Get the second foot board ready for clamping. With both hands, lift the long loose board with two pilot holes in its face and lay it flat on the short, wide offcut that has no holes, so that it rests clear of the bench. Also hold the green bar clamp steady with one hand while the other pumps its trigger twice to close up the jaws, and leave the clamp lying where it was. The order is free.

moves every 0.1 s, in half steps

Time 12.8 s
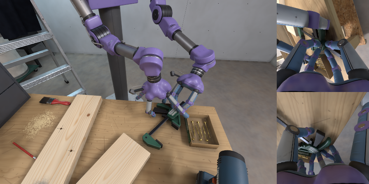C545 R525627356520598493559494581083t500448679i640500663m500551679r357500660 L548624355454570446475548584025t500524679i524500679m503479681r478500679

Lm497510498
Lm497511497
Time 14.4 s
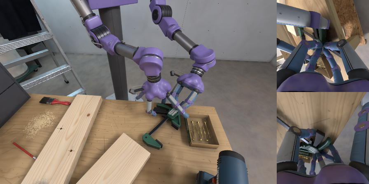C545 R525627356520598493559494581068t500456679i640500663m500544679r358500661 L548624354454570446475548584008t500518676i517502676m505490678r485499676

Rt500501499
Rt500508496i504500496m500489496r498500498
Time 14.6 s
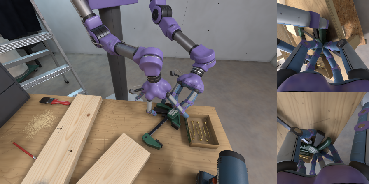C545 R525627356520598493559494581067t500456679i640500663m500543679r358500661 L548624354454570446475548584008t500518676i517502676m505490678r485499676

Rt500520490i501500499m500473487r501500501
Rt500531485i497500502m500461478r504500504
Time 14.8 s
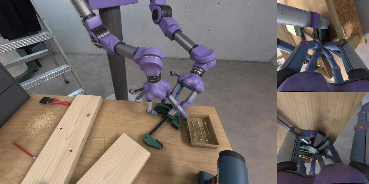C545 R525627356520598493559493581058t500462677i638500664m500540677r360500663 L548624354454570446475548584009t500518676i517501676m506490678r485499676

Rt500527487i495500504r507500505
Rt500524489i495500504m500463480r508500506 Lt500499500i498499499m494510495r503501499
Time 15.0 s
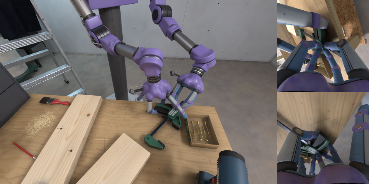C545 R525627356520598493559494581050t500466676i633500668m499536676r365500666 L548624354454570446475548584009t500518676i517501676m505489678r487500675

Ri497500502m501465481r508500506 Lt500498499i497499498m495511494r503500498
Ri498500501r508500505 Lt500497499i495499497m495512493r504500498
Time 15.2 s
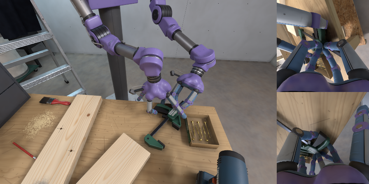C545 R525627356520598493559494581050t500466676i631500670m500536676r368500669 L548624354454570446475548584009t500518676i517501675m505489678r489500674

Ri498500501r505500503 Li495499497m495513493r504500498
Ri497500502m501464480 Lt500496498i494499497m495515492r504500498
Ri495500503r504500502 Lt500495498i494499497m495516491r505500497
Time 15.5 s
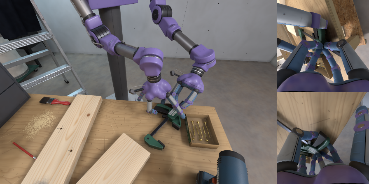C545 R525627356520598493559494581050t500466676i629500671m500536676r373500672 L548624354454570446475548584008t500518676i515502675m505490678r490501674

hold
Rr505500503
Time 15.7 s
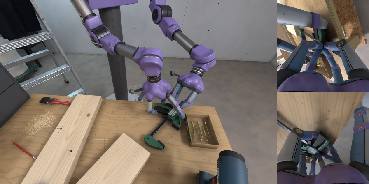C545 R525627356520598493559494581050t500466676i625500673m500536676r376500673 L548624354454570446475548584008t500517676i514502674m505490679r491501673

R500496498i497500501r505500502
hold
Ri497500501r503500501
Ri495500502r504500502
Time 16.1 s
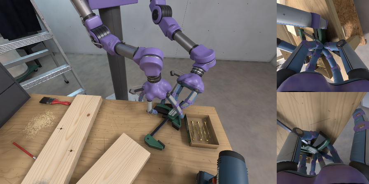C545 R525627356520598493559494581050t500466676i621500674m500536677r381500676 L548624354454570446475548584008t500517676i514503674m505490678r491501673

Rt500521489m501466481
Rt500510495i499500501m500483492r501500500
Rt500499500i502499499m500500501r498500499
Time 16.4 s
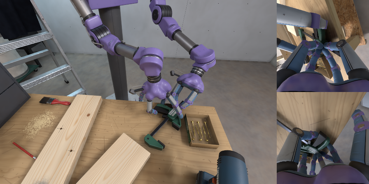C545 R525627356520598493559494580051t500466676i620501675m500536677r384500677 L548624354454570446475548584008t500517676i514503674m505490678r491501673

Rt500498500m500502500
Rt500497500m500503500r498500499
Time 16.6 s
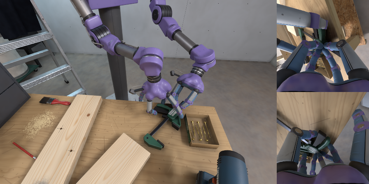C545 R525627356520598493559494580060t500461678i622501674m501541679r382500676 L548624354454570446475548584007t500517676i514503674m505490678r491501673

Rt500493500i507499496m499506499r490500495
Rt500492500i508499495m499506499r483500490 Li496497498
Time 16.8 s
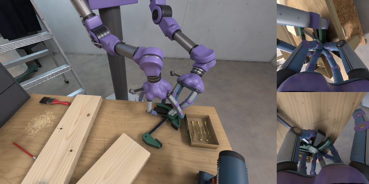C545 R525626355521598493559494581067t500458678i623500673m500544678r379500675 L548624354454570446475548584007t500516676i514503674m506490678r491501673

Rt500492500i521499485m499507500r484500490
Rt500495501i518500487m500504501r485500489 Lt500499499i499497500m495511494r499499501
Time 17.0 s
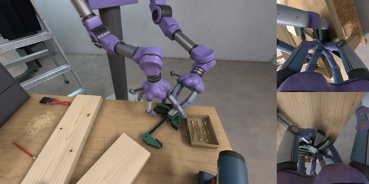C545 R525626355520598493559494581076t500452678i632500668m500548678r367500668 L548624354454570446475548584007t500516676i514503674m506490678r491501673

Rt500506501i514500489m500495501r487500490 Lt500501501i503497502m495508496r496499503
Rt500510501m500490501
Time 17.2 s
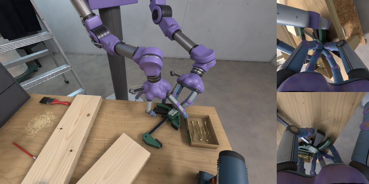C545 R525626356520598493559494581077t500452679i644500659m500549679r359500662 L548624354454570446475548584007t500517676i514503674m506490678r491500673

Rt500512500m500488500
Rt500503499i501500500m500496499r499500499 Lt500499500i498498500m494510496r501500500
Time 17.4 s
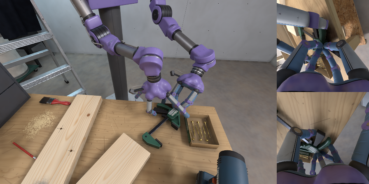C545 R525626356520598493559494581066t500458680i645500657m500543680r354500658 L548624354454570446475549584007t500517676i517502676m506490678r488500675

Rt500513493i497500503m500480491r503500503 Lt500498499i496498498m494511494r503500498
Rt500524487i493500506m500465481r507500506 Lt500497499i495498498m494513494r504500498
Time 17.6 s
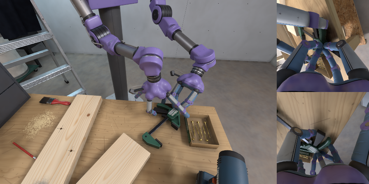C545 R525626356520598493559493581064t500459679i646500658m500542679r355500658 L548624354454570446475549584006t500517677i516502676m505491679r489500675

Rt500528485i493500506m500460477r508500506 Lt500496498i494498497m495513493r504500498
Rt500525488i492500506m501461479r508500506 Li493498497m495515492r505500498
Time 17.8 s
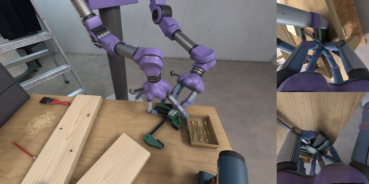C545 R525627356520598493559494581051t500466675i641500662m499536676r360500663 L548624354454570446475548584007t500517677i515502675m505490679r491500674

Ri492500506m502466482r508500506 Lt500495497i493498496m495517490r505500497
Ri492500506r508500505
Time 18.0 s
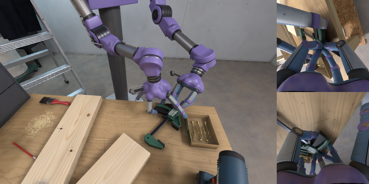C545 R525627356520598493559494581050t500466675i636500665m499536676r365500666 L548624354454570446475548584007t500516677i513502675m505490680r493500673

Ri492500505r508500505
Rt500516493i496500503m501475488r504500503
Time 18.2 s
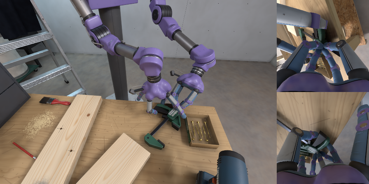C545 R525627356520598493559494581050t500466676i631500669m499535676r371500670 L548624354454570446475548584007t500517676i513503674m505490679r493500673

Rt500505498i502500499m500492497r497500498
Rt500499500i505500496m500501500r495500497
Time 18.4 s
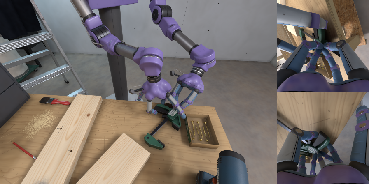C545 R525627356520598493559494581051t500465676i631500669m499536677r370500670 L548624354454570446475548584007t500516676i513503674m505490679r493500672

Rt500497500i504500497m500503500
Rt500496499i503500498m500504499r497500498
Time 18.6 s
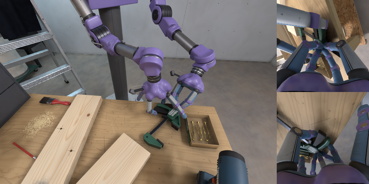C545 R525627355520598493559494581061t500461677i633500667m500541678r367500668 L548624354454570446475549584006t500516676i513503674m506490679r493500672

Rt500490500i507500495m499508500r493500495
Rt500488501i508500494m499509500r491500493
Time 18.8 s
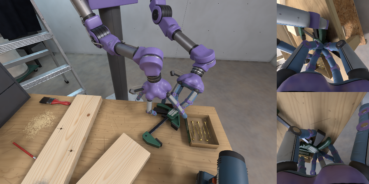C545 R525626355520598493559494581069t500456677i636500665m500545678r365500666 L548624354454570446475549584006t500516676i513503674m506490679r494500672

Rt500488502i508500493m500509501r491500493
Rt500496501i506500495m500504501r494500494
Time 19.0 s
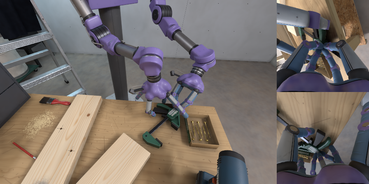C545 R525626356520598493559494581083t500448678i642500661m499551678r359500662 L548624354454570446475549584006t500516676i513503674m506490679r494500672

Rt500501501r496500496
Ri502500498r498500498
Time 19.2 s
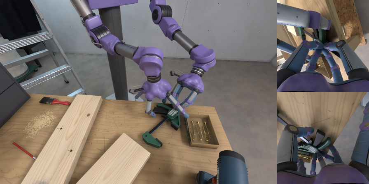C545 R525626356520598493559494581085t500447679i645500658m500552679r358500661 L548624354454570446475549584006t500516676i513503674m506490679r494500672

Rr497500497
Ri501500499r497500497
Rr495500496
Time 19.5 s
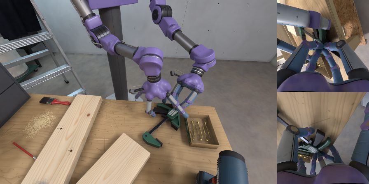C545 R525626356520598493559494581084t500449679i646500658m500552679r359500662 L548624354454570446475549584006t500516676i513503674m506490679r494500672

Rr497500497
hold
Rr495500496
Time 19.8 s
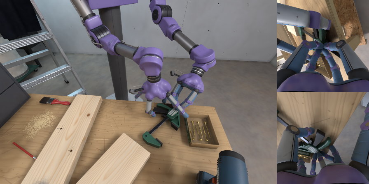C545 R525626356520598493559494581084t500449679i646500657m500552679r359500662 L548624354454570446475549584006t500516676i513503674m506490679r494500672

Rr497500497
hold
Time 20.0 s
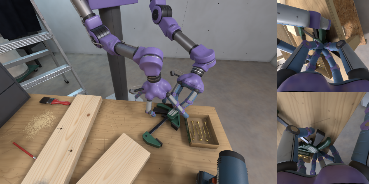C545 R525626356520598493559494581084t500449679i646500657m500552679r358500661 L548624354454570446475549584006t500516676i513503674m506490679r494500672

R502502500r495500496
Rr495500496
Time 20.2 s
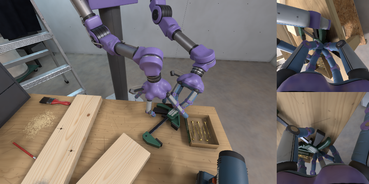C545 R525627356520598493559494581084t500449679i646500657m500552679r360500663 L548624354454570446475549584006t500516676i513503674m506490679r494500672

R500502500
Rr496500497
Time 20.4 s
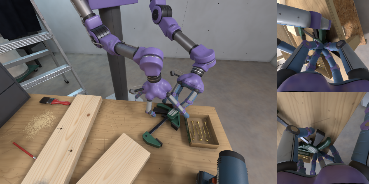C545 R525627356520598493559494581084t500449679i646500657m500552679r356500659 L548624354454570446475549584006t500516676i513503674m506490679r494500672

hold
Lm496517490
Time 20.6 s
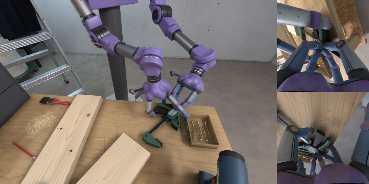C545 R525627356520598493559494581084t500449679i646500657m500552679r355500658 L548624354454570446475549584006t500516676i513503674m506490679r494500672

R498490500 Lt500498499i498497499m496513492r499500500
R494472501502500500500 Lt500506501i507497502m496498497r489500504
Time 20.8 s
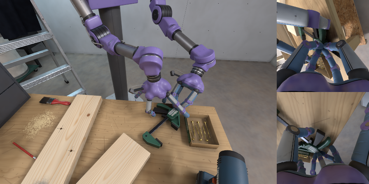C545 R525625356520598493559493581084t500449679i646500657m500552679r355500658 L548624354454570446475549584006t500516676i513503674m506490679r493500673

R486446500504500499500 Lt500514502i516497504m496482500r478500506
R475424497504502499500t500499500 Lt500515503i518498505m496479501r477500506
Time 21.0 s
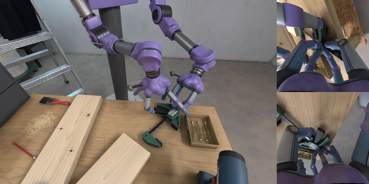C545 R523619356521598494559492580084t500449679i646500657m499552679r355500658 L548624355454570446475548584023t500525677i522500676m503482678r488498672

R449432485504504501500t500487500m500512500 Li513499503m495479501r477501506
R417462467505506503500t500475500m501524500 Lm497489500r475503508
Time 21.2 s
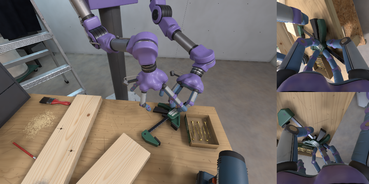C545 R517612354520598495561492579097t500441679i646500657m500557679r355500658 L548624354454570446475548584042t500531679i530500678m501469679r483496672

R395486452505508505500t500466500m501534500 L503502506m498497500r474505509
R388492449503508508500t500465500m500538500 L508492513r473506510
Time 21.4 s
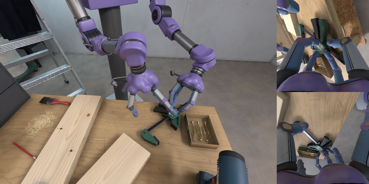C545 R505611349518598495563492577141t500418680i646500657m500579680r355500658 L549624355454571446476548584044t500532679i531500679m500467679r468497678

R388490449503508508500t500468500m500536500 L515474522r477507508
R388490449503508508500t500481500m500524499 L520448528r498502501
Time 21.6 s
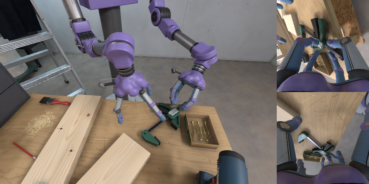C545 R493609343516599495566493575187t500397680i646500657m500604680r355500658 L551620358454571446475548584044t500532679i531500679m500468679r456502682

R388492449503510508500t500490500 L511442539495504507500r509499498
R390492450503510508500t500494499 L495448555486508516500t500502500i502500500m500499500r510499497
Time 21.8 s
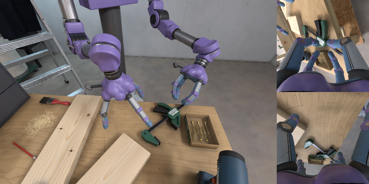C545 R481609338513599496569494572196t500392680i646500657m500609679r355500658 L551614362451568445475549583044t500532679i531500679m500468679r462501681

R390490450503508506500 L475464568477512523500t500514500i514500500m500487500r495499498
R390490450501508506500t500499499 L455480573472516530500t500525500i525500500m500475500r479499499
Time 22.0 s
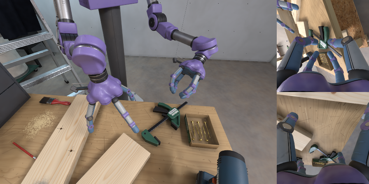C545 R469608332511599496571495570196t500389679i646500657m500609679r355500658 L548610370444559442474554580058t500540679i538500679m500462679r460501679

R390492450501508508500 L444492574468518535500t500530500i534500500m500466500r468499499
R390492450501510508500 L444494574467520537500t500536499i538500500m500462500r463500499
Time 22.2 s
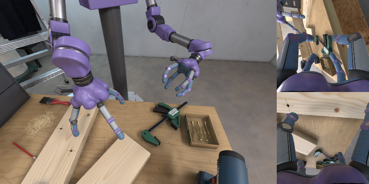C545 R457607327508600496573496568196t500390679i646500657m500609679r355500658 L541609377434544440472560575100t500560679i560500679m500440679r440500679

R390496450503508506500 L444494574467520537500t500537500i539500500m500461500r461500500
R390502450503508506500 L444492574466518535500t500539500i539500500m500461500r461500500
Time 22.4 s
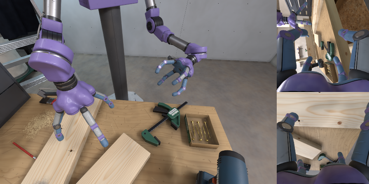C545 R445606322506600497575497566196t500390679i646500657m500609679r355500658 L535607385425529440469565569150t500586680i584500680m500416680r415500680

R395510452 L445494570470516532500t500527500i532500499m500468499r468500499
R403518457498504502500 L452496561474516530500i519500499
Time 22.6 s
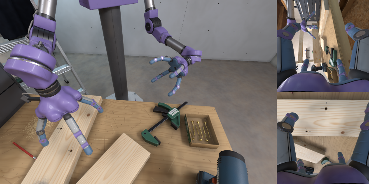C545 R434608317505600498577498564196t500390679i646500657m500609679r355500658 L529606392420514442465568564191t500605679i606500679m500394680r394500679

R423522466498502502500 L462496548477514525500t500507499
R444520477 L472498534482510519500t500506499
